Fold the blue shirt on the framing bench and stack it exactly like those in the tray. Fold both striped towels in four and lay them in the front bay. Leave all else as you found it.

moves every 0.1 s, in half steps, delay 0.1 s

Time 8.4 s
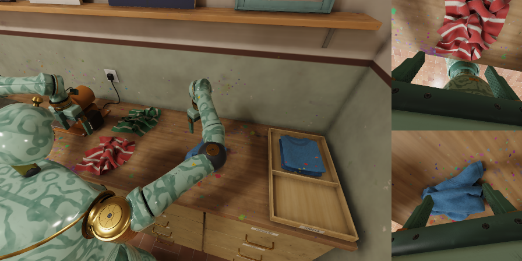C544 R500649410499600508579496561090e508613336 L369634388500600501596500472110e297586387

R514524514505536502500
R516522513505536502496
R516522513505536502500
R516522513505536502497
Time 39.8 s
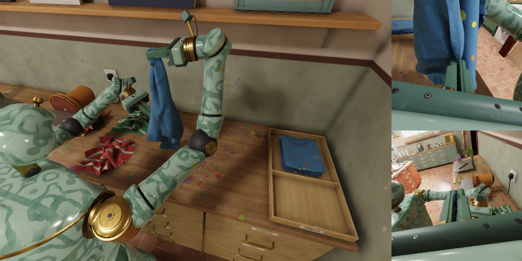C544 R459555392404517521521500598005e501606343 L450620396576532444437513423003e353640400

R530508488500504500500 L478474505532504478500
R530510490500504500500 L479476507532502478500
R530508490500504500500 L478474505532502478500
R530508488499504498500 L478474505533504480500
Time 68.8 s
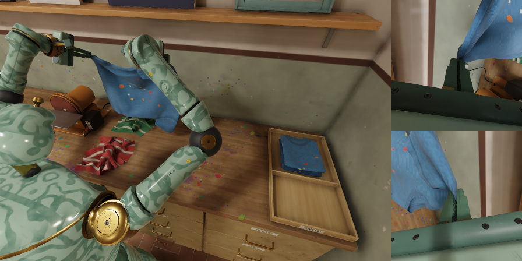C544 R466572415507550586504414550004e503592333 L383572440536550579479587455002e312595397

hold
hold
hold
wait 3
B500496500
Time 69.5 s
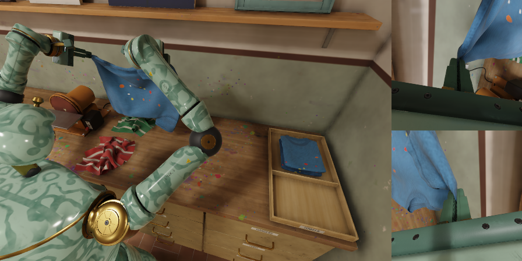C544 R466572415507550586504414550004e503592333 L383572440536550579479587455002e312595397

B500487500
B500476500
B500466499
B500458499
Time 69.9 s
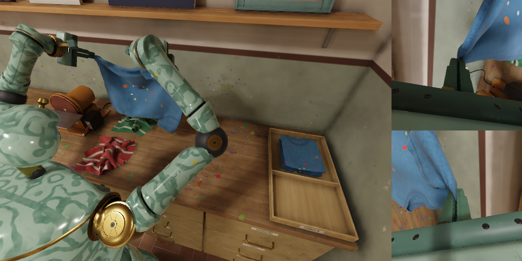C544 R471572414508550586504414550004e507592332 L389572438536550579479587455002e316595395

B500451499
B500445499
B500440499
B500438499
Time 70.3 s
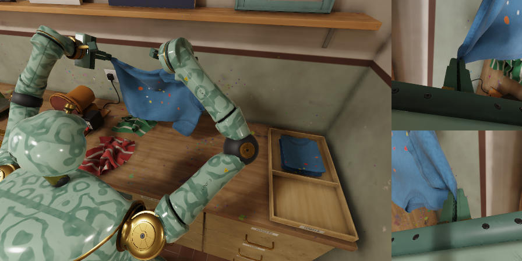C544 R492572407508550586504414550004e526592326 L410572432536550579479587455002e335595390

B500437499
B500439499
B500442499
B500447499
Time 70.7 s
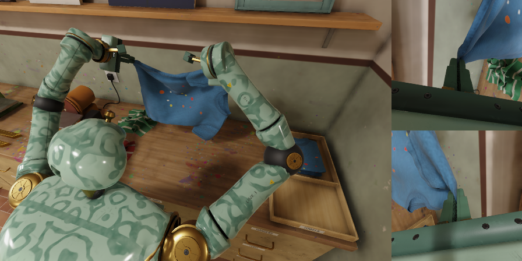C544 R515572400508550586505414550004e551592318 L432572426536550579479587455002e360595383

B500453499
B500461499
B500470500
B500480500
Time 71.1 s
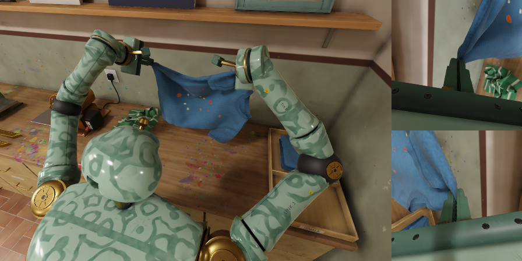C544 R536572394508550586505414550004e570592312 L454572419536550579479587455002e380595377

B500490500
hold
hold
hold
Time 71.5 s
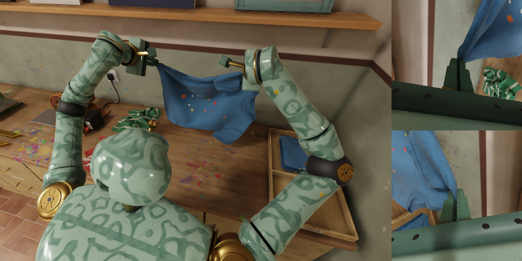C544 R539572393508550586505414550004e575592310 L457572418536550579479587455002e385595376

hold
hold
hold
hold
